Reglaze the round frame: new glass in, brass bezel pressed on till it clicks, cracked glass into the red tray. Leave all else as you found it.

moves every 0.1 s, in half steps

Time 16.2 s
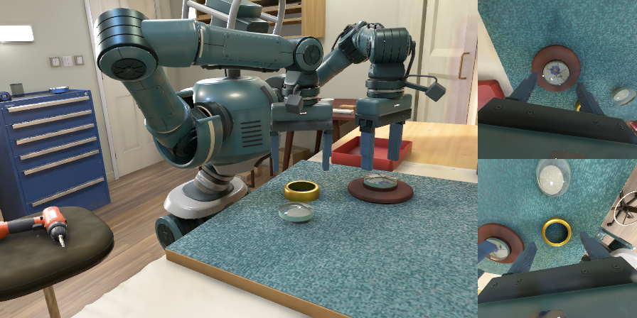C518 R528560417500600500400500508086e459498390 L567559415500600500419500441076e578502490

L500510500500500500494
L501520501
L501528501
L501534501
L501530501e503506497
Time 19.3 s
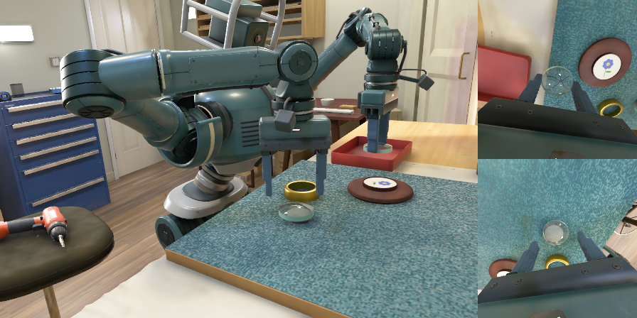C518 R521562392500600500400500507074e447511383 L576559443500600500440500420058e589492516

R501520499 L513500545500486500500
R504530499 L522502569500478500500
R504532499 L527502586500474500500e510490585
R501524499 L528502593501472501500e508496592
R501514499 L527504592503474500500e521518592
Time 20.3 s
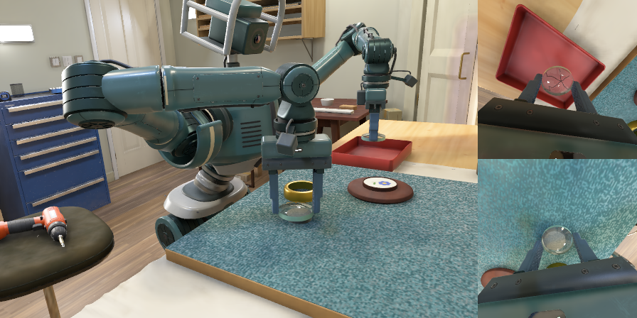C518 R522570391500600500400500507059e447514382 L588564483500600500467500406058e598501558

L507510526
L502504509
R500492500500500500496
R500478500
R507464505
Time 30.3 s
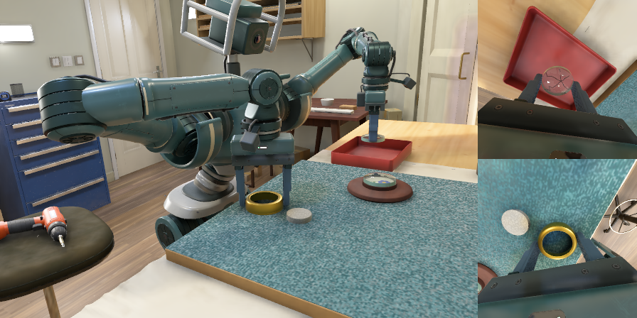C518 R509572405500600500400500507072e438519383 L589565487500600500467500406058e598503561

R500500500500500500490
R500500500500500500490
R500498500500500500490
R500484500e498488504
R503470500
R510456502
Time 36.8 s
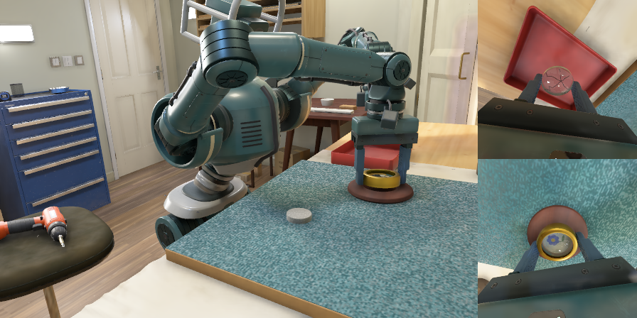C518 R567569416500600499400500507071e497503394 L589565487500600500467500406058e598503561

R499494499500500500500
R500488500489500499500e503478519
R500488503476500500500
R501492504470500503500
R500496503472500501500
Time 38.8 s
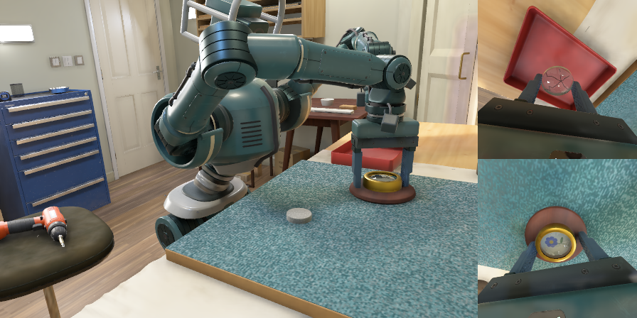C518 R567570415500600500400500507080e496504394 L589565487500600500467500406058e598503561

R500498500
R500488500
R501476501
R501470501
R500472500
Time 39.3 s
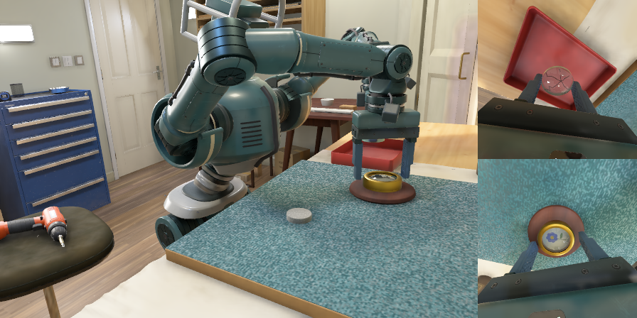C518 R567565415500600500400500507081e496502394 L589565487500600500467500406058e598503561

R500482500
hold
hold
R500500500500502500480
hold
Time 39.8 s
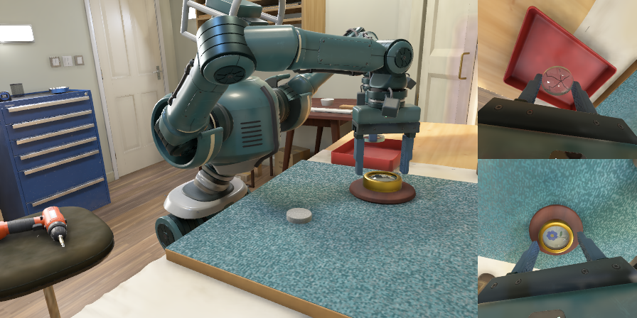C518 R567563415500600500400500508071e496502395 L589565487500600500467500406058e598503561

R500500500500500500500
hold
R500502500
R500506500
R500510500
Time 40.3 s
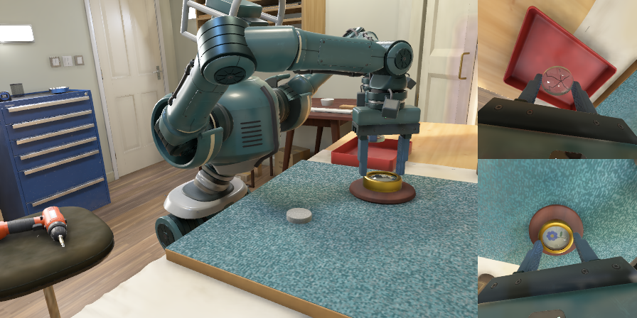C518 R567564415500600500400500507061e496502395 L589565487500600500467500406058e598503561

R500514500e500500500
R500516500
R499522499
R499530499
R499536499
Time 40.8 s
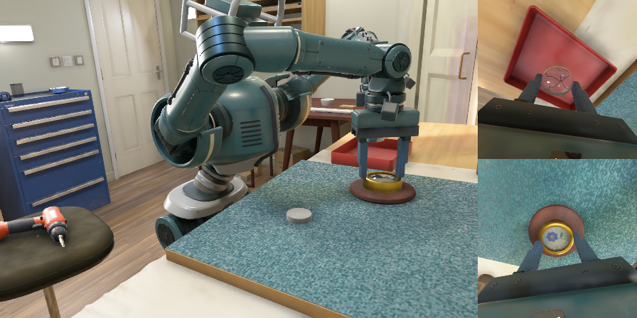C518 R567565415501600500400501507061e496502394 L589565487500600500467500406058e598503561

R499540499
R499542499
hold
R499536499
R499528499
R499516499
R499502499
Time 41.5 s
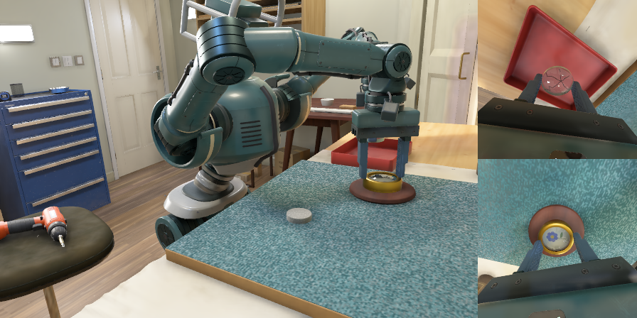C518 R567565415501600500400501507061e496502394 L589565487500600500467500406058e598503561

R499494499
R500488500
hold
hold
hold
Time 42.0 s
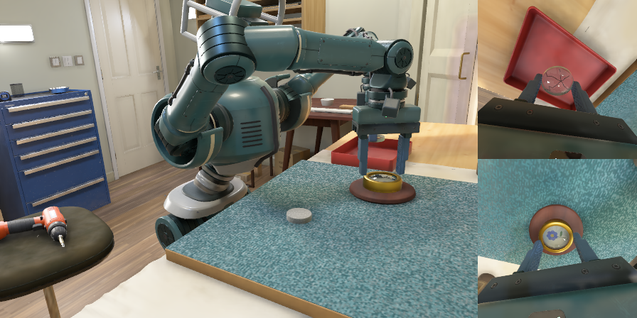C518 R567563415500600500400500507061e496502395 L589565487500600500467500406058e598503561

R500500500500500500524
hold
hold
hold
hold
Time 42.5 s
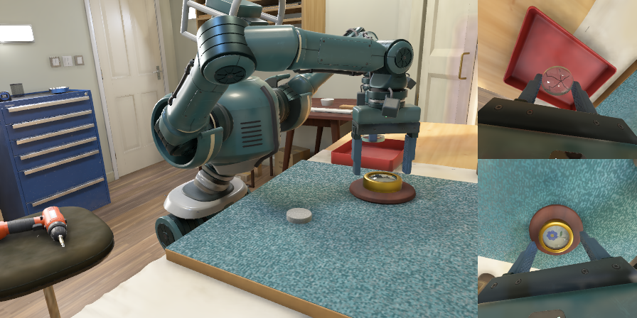C518 R567563415500600500400500507085e496502395 L589565487500600500467500406058e598503561

hold
R499502499
R499510499
R500518500
R500522500e503502500
R500522500
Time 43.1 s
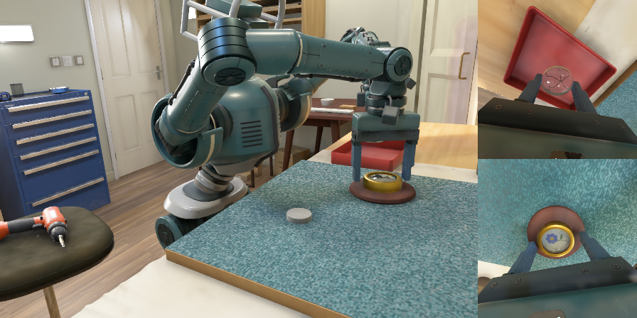C518 R567567415500600500400500507085e496502394 L589565487500600500467500406058e598503561

R500514500
hold
hold
R500500500500500500460
R500500500500500500460
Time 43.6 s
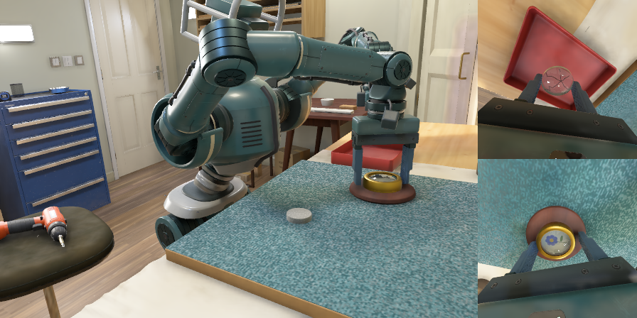C518 R567568415500600500400500507075e496503394 L589565487500600500467500406058e598503561

R500500500500500500460
R499500501500500500460
R500498500500500500490
R500496500500500500490
R501494501500500500490
R501494501
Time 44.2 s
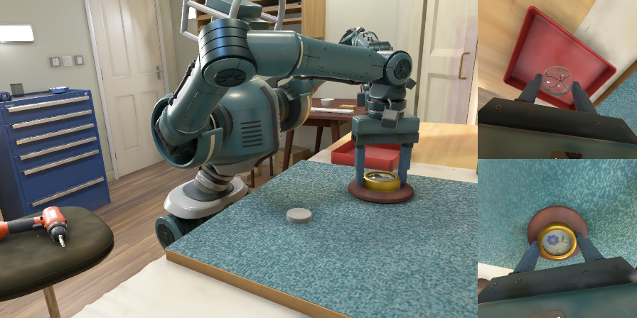C518 R567568415500600500400500507070e496503394 L589565487500600500467500406058e598503561

R500494500
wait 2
R500498500
hold
L500502500
R500502500 L500514500
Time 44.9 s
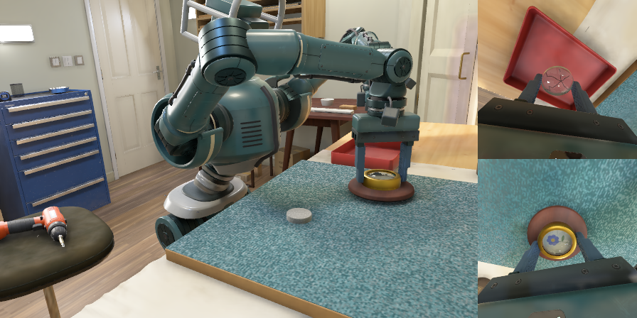C518 R567567415500600500400500507070e496502394 L589565487500600500467500406058e598503561

R500504500 L500528500
R500504500 L499538501
R500504500 L499544501
L501542501
L500534500
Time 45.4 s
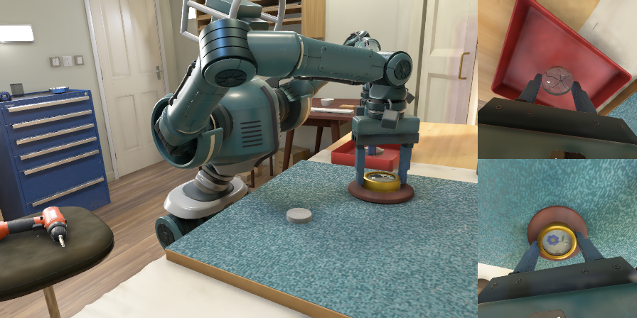C518 R567568415500600500400500507070e496503394 L589575487500600501467501406058e601506559

L500518500
hold
hold
L500500500500500500500
R500500500500500500518 L500500500500500500518
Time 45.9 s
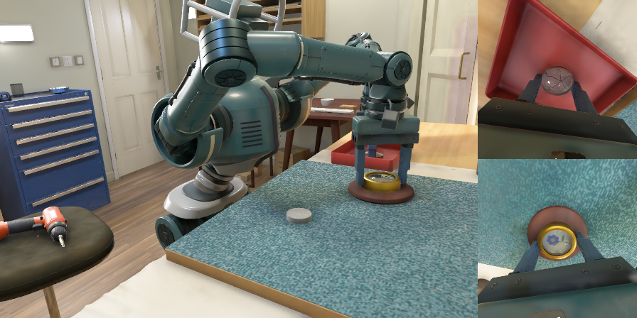C518 R567568415500600500400500507070e496503394 L589578487500600500467500406058e601507559

hold
hold
hold
hold
hold
R500490500 L500492500
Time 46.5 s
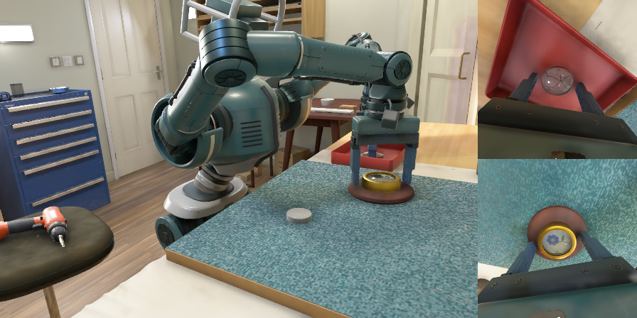C518 R567568415500600500400500507088e496503394 L589577487500600500467500406076e601507559

R500476500 L500478500
R494458500 L500460500
R485442495 L499444501
R462438488 L494432505
R433448480e431478487 L485430511
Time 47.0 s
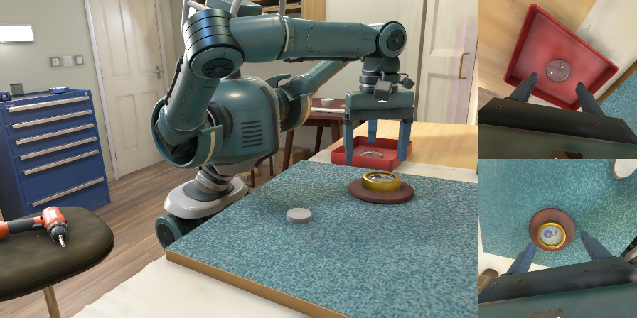C518 R561555413500600500400500507088e491499394 L588563488500600500467500406076e599504562

R416456473e416482482 L475430520
R413460473e413492482 L462432532
R426468478 L462444532
R447478483 L471460524
R471488489 L484478512e498500507
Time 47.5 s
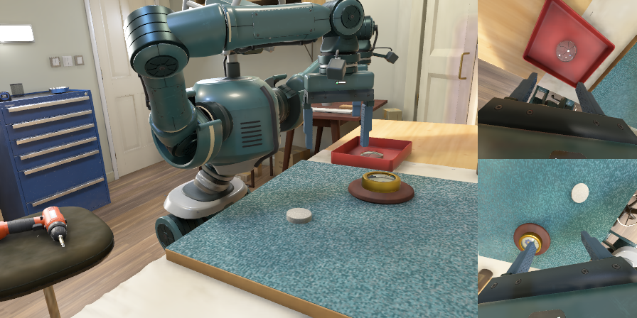C518 R543546408501600500400501507088e470497390 L580549494500600499467500406076e594501568

L494492505e503504500
hold
hold
R500500500
hold
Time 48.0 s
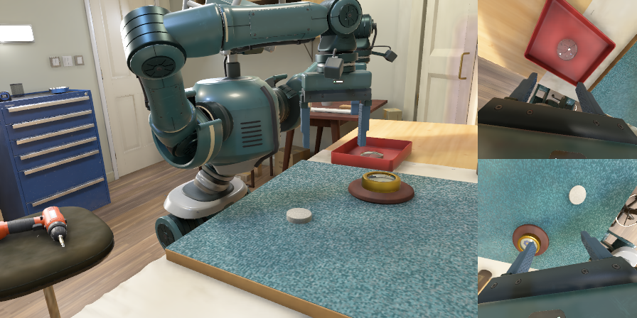C518 R541546407500600500400500507088e469497390 L579548495500600500467500406076e594501568

hold
hold
hold
hold
hold
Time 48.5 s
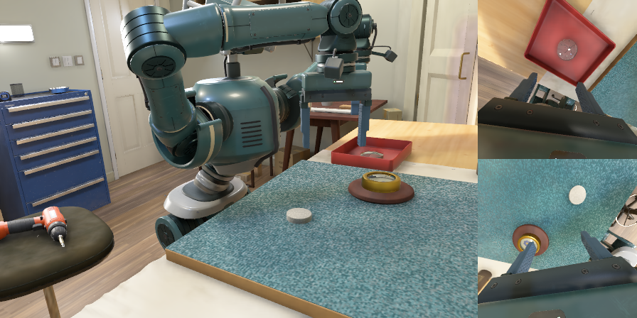C518 R541546407500600500400500507088e469497390 L579548495500600500467500406076e594501568

done
